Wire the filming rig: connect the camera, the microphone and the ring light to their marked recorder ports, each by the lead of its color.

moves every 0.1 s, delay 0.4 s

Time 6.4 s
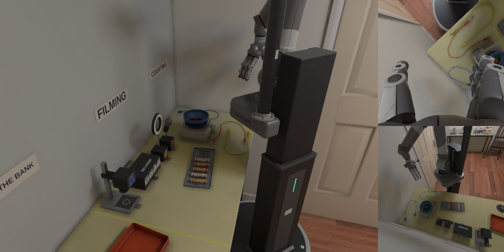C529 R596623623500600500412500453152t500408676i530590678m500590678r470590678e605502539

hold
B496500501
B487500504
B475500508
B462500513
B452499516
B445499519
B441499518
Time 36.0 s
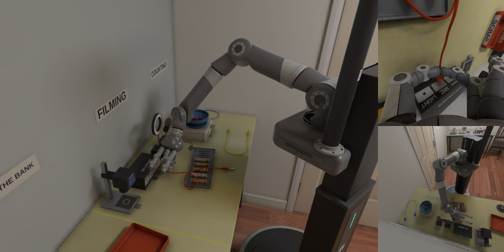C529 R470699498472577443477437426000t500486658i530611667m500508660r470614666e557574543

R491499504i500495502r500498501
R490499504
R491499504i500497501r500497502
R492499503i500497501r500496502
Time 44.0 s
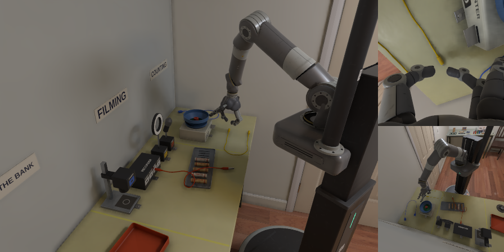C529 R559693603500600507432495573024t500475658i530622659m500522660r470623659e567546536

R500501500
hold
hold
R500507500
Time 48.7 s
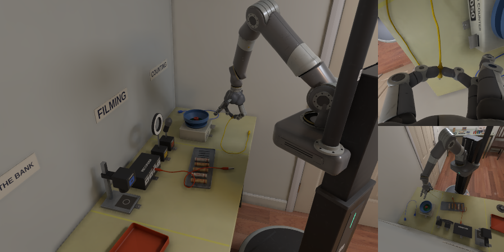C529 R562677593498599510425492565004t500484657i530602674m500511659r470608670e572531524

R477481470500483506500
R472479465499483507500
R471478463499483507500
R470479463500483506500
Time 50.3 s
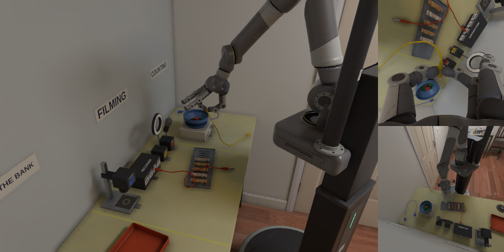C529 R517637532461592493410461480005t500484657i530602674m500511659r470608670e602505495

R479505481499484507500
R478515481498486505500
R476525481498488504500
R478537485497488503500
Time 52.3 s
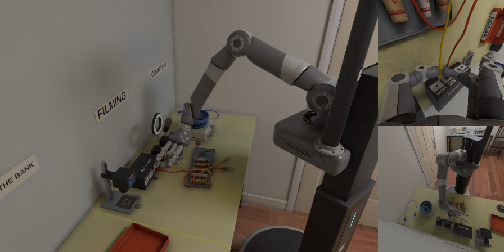C529 R477696506465574443471434431005t500484657i530603674m500511659r470608670e554564534

hold
hold
hold
hold
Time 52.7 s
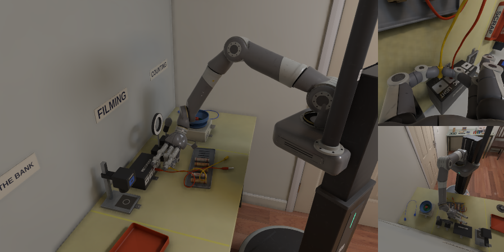C529 R473700507465574443471434431005t500484657i530603674m500511659r470608670e551568533

hold
hold
hold
R500500501
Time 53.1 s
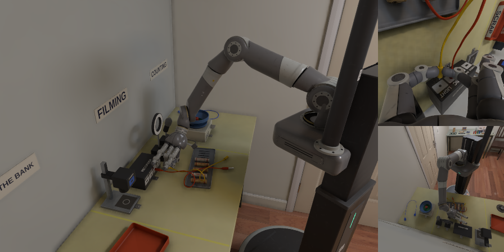C529 R473700507465574443471434431005t500484657i530603674m500511659r470608670e552567533

R498500502501499501500
R496500502501498502500
R495499502501498502500
R495499502501498502500
R495499502501498502500
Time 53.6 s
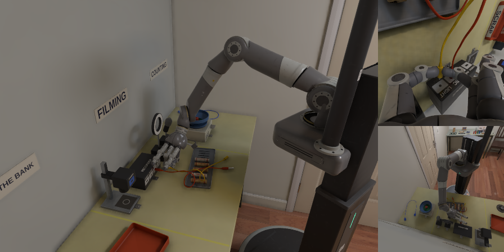C529 R472700507465575443471434431005t500484657i530603674m500511659r470608670e552567533

R495500503501498502500
R495500502501499502500
R496500501
R497499501
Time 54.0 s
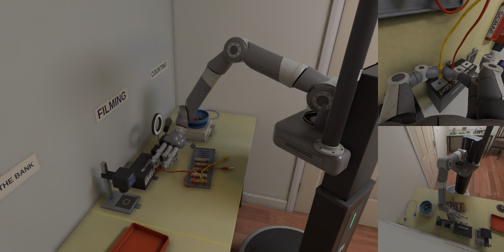C529 R470700508464574443476434429005t500484657i530603674m500511659r470608670e551568533

R497500501
R496500501
R496500501e496502495
R498498502
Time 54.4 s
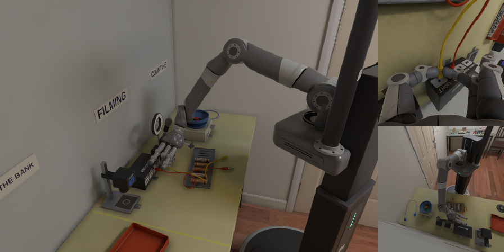C529 R468700509464574444478434428005t500484657i530603674m500511659r470608670e551570534

R498496503
R498497503
R497498503
R496498503
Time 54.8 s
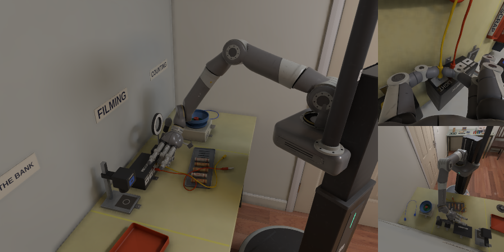C529 R467700509464574444478434428004t500484657i530603674m500511659r470608670e550570533

R495498503
hold
hold
R499499501t500506496m500490494
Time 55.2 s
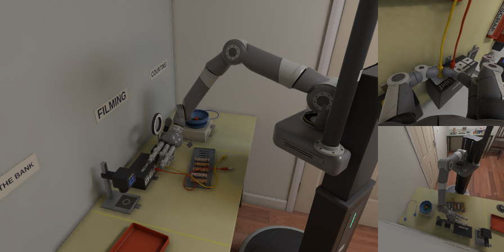C529 R466699510464574444478434428005t500483657i530603674m500511660r470608670e550570532

R501499501t500503499i500502499m500496498
Rt500499500i500501500m500501500
Rt500498500m500502500
Rt500496500m500503500
Rt500495500i500499501m500504500
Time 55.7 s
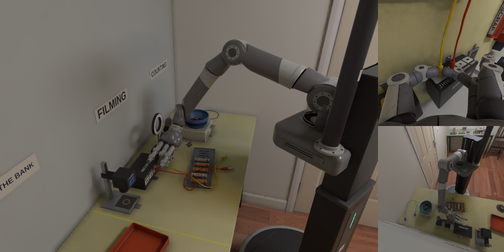C529 R466699510464574444478434428005t500483657i530603674m500511660r470608670e550570532

Rt500494500i500509494m500508500r500507495
Rt500496500i500511492r500511491
R500500499i500516488
Rr500509493
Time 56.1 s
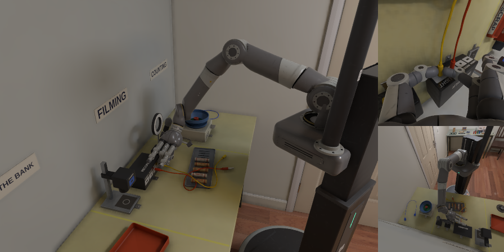C529 R466699511464574444478434428008t500482657i530603673m500513660r470608670e550570532

Ri500511492r500508493
R501499500r500508493
Ri500505496r500508493
R500500500i500506494r500507494
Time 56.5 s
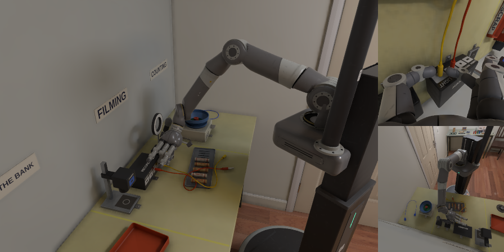C529 R466699511464574444478435428021t500477657i530609669m500521660r470614666e550570532

R503500499r500505496
R509500497i500504496r500503497
R511500496501500500500i500503497
R509500496503501500500i500503497
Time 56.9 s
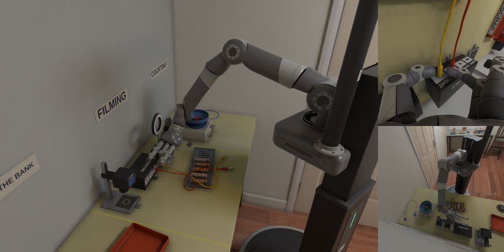C529 R466699510464574444478434428022t500476657i530620662m500521660r470619662e550570532

R506500497505501499500
R504501497506501499500i500503497
R502500498505502500500i500503497
R501500499502501500500i500503497
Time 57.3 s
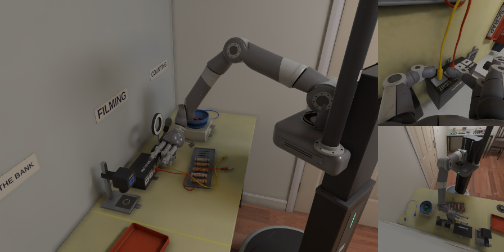C529 R469699509463575444478435427022t500476657i530620661m500521660r470624658e551568533

Ri500503497
Ri500504496
hold
Rt500505500i500509492m500495500
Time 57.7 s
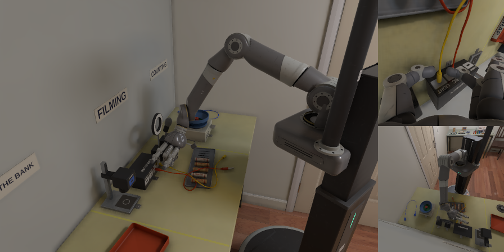C529 R471700508463579451476441423022t500476657i530617663m500521660r470624657e552564531

hold
hold
Rt500504500m500495500
Rm500495500
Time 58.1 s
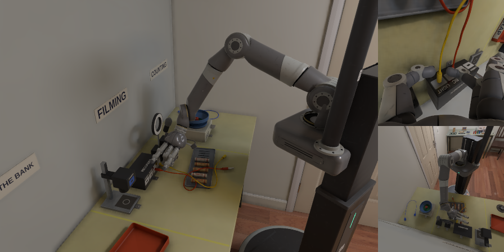C529 R471700508463579451476441423022t500476657i530615665m500521660r470624657e552563531

Rt500503500m500495500
Rt500504500m500495500
Rt500504500m500495500
Rt500504500m500495500
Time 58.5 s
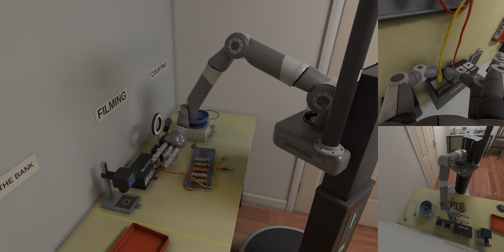C529 R471700508463579451476441423010t500481658i530620662m500515660r470624657e552563531

Rt500504500
Rt500504500
Rt500502498i500504496m500496497r500499501
Rt500504497i500501499m500492495r500493506
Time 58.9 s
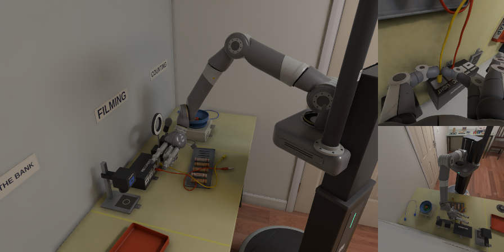C529 R471700508463579451476441423001t500485658i530620661m500509660r470624657e552563531

Rt500506495i500497503m500488492
Ri500494504r500492506
R499499501t500507496i500494505m500488493r500492506
R498498502i500493505r500492506
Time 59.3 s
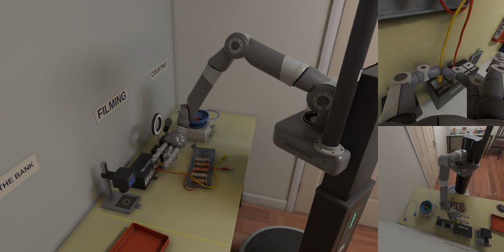C529 R471700508463579451476441423000t500487659i530619662m500508661r470624657e552563531

R497497504i500492505r500492505
R495496505i500494504r500492505
R493496505i500495503m500488493r500492505
R492497505i500495503r500492505
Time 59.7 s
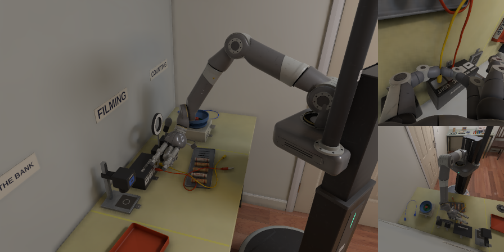C529 R471700508463579451476441423000t500486658i530612667m500508660r470614665e552564531

R493499504t500508495i500497502r500492505
R491498505
R489498505
R488498505
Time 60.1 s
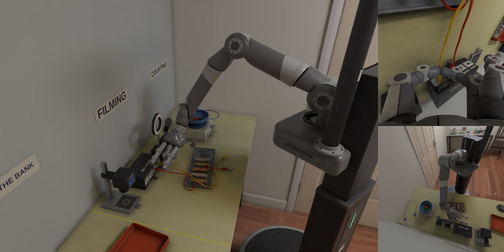C529 R470699509463579451476441423000t500486658i530605672m500508660r470605672e551564530

R486498505i500501499r500500499
R484498506
R483498506
R498502500500500500500i500498501m500487493r500497501
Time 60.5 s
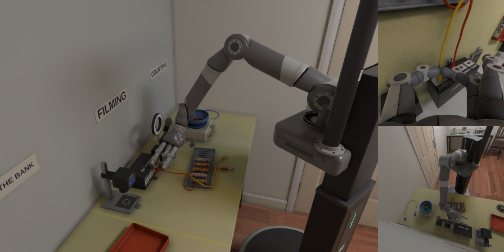C529 R469699509464579451476441423000t500486658i530603673m500508660r470598676e551564530

hold
hold
R498499502i500497501
hold
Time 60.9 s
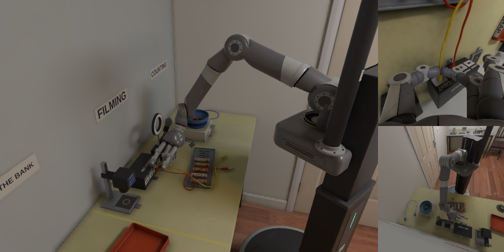C529 R469699509464579451475441423000t500486658i530604673m500508660r470598675e550565529

hold
R498500501i500496501
R499500501
R500500501
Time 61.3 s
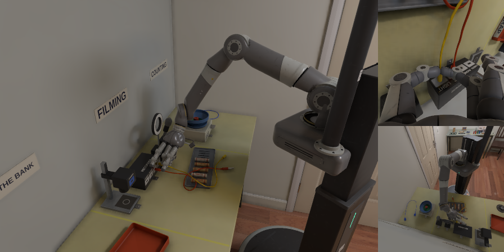C529 R469699509464579450475441423000t500486658i530600674m500508660r470595676e550565530

R501500501
R500500501
R498500501
R497500501
R496500502
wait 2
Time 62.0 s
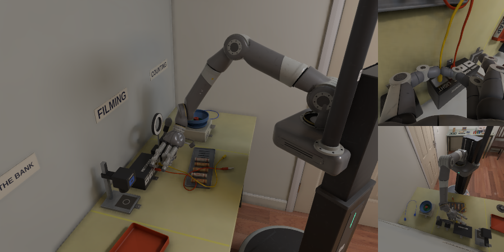C529 R469699509464579450475441423000t500486658i530595676m500508661r470595676e551565530

R499500501t500506496i500502499m500490493r500503499
R502500500t500500498i500514493m500499497r500514493
Rt500493499i500519490m500510499r500522488
Rt500490500i500524484m500513500r500521487
Rt500490501i500517487m500513501r500515489
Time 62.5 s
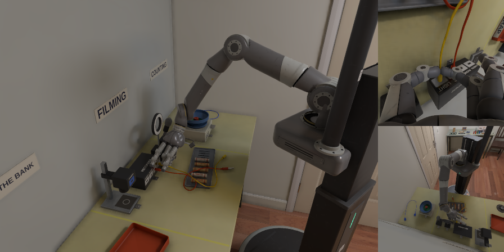C529 R469699509464579450475441423000t500486658i530595676m500508661r470595676e550565530

Rt500494501i500511491m500507501r500509492
hold
Rr500505496
hold
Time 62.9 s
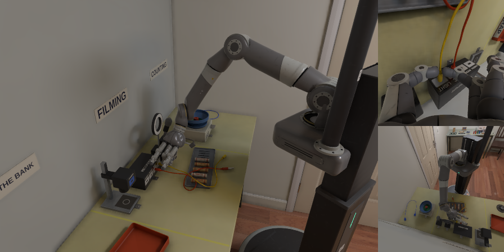C529 R470699509464579450475441423005t500484657i530610668m500512659r470612668e551565530

hold
Rr500504496
Rt500501500
Rr500503497
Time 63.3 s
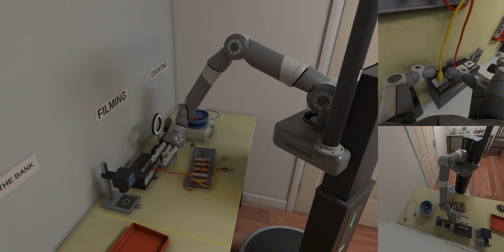C529 R470699509464579450475441423023t500476658i530625657m500522660r470620661e551565530

Rr500504496
R501499500t500497500m500503500
R503494503t500497500
R505489507m500502500r500503497
R507487509500502500500
R509487509501505499500
R512491507502510498500
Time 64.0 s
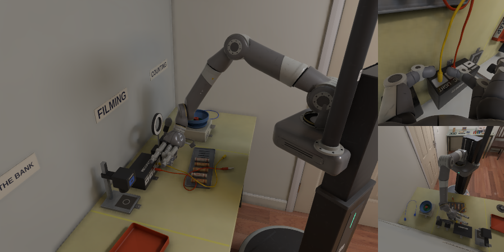C529 R470699509464579450475441423023t500476658i530625657m500522660r470622660e551564530

R515495506503515498500r500503497
R520496506504521497500e516476500
R523496507505525496500
R519498505504519496500r500503497
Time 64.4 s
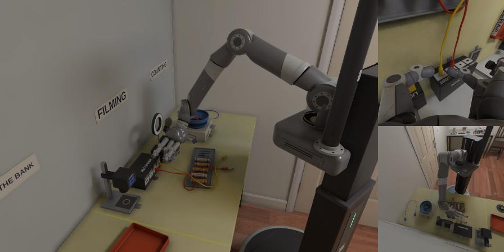C529 R472695512463579452473441424027t500474658i530625657m500524660r470621660e554559531

R512499504502512497500
R507500503501509498500r500503497
R508501501501508498500r500503497
R509500501501508498500r500506494e526514536
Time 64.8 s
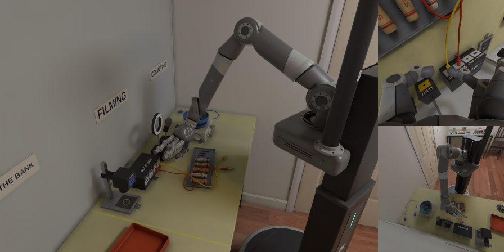C529 R481692516454584470447447433028t500473658i530625657m500524660r470620661e562549533

R509499502501508498500e532521543
R509498505501510498500e530522538
R514498505501515497500e525518528
R517497506502520496500e518510517
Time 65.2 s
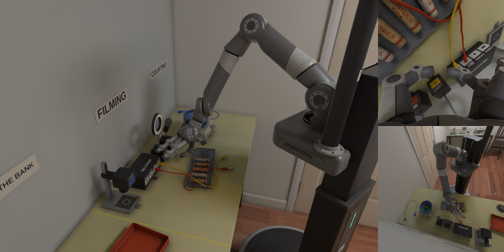C529 R485692518454586479436451441028t500473658i530625657m500524660r470618663e568548539

R521498507502524495500e510503507
R525500508502527494500e502496499
R527501509501529493500e497492494
R528501509500530493500e494489490
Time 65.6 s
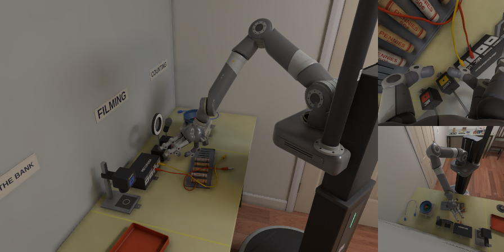C529 R490692519454588487426455451028t500473658i530625657m500524660r470619662e581556555

R529501509499530493500e493488488
R528501509499530493500e493488488
R528502508498530493500e494489490
R528502509497530493500r500503497e497490492
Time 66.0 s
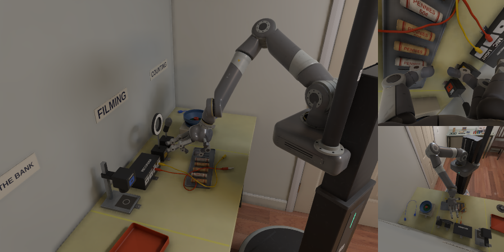C529 R500691523461592506409462482028t500473658i530625657m500524660r470619662e584556556

R529501510496530494500e500491494
R529501509495530494500r500503497e503492497
R528501509495529495500r500503497e506493499
R528502509494529496500e510495502
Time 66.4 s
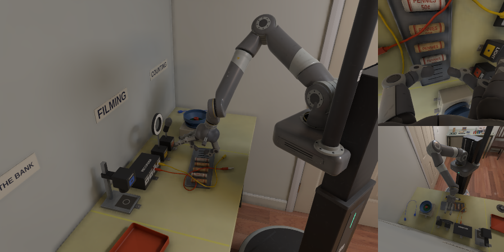C529 R513692527476595519408471527028t500473658i530625657m500524660r470619662e582551552

R528502509494529497500r500505496e514495504
R527501509494528498500
R524501508494525498500
R519501506495519499500r500505496
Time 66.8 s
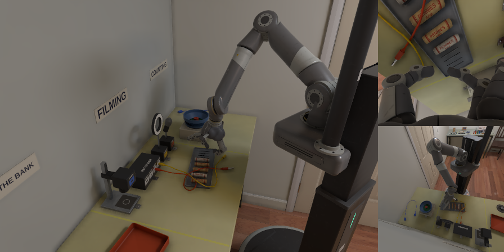C529 R526692531493598520428482567028t500473658i530625657m500524660r470617664e584547551

R513505504497513499500r500504496
R507512502498507499500
R502515501499503500500r500504496
R501513500
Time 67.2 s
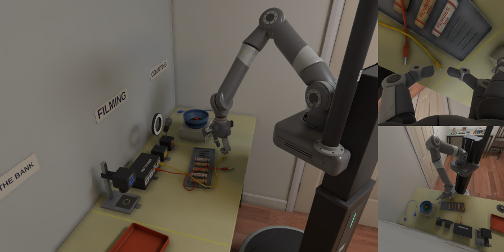C529 R540693535504599510468492594028t500473658i530625657m500524660r470620661e591545553

R500507500
R500503500
hold
hold
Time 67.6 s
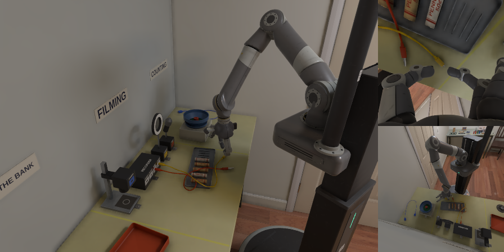C529 R543697536506600505481496598028t500473658i530625657m500524660r470621661e592548555

hold
R501507499500498500500
R501514499500497500500
R500514499500497500500r500505496
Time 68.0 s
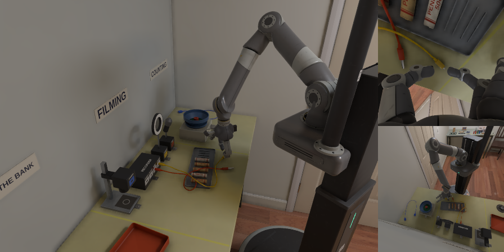C529 R543699536506600506481496598028t500473658i530625657m500524660r470621660e591549556

R500511499
R501509500r500503497
R501508501e499509505
R500506500e500506504
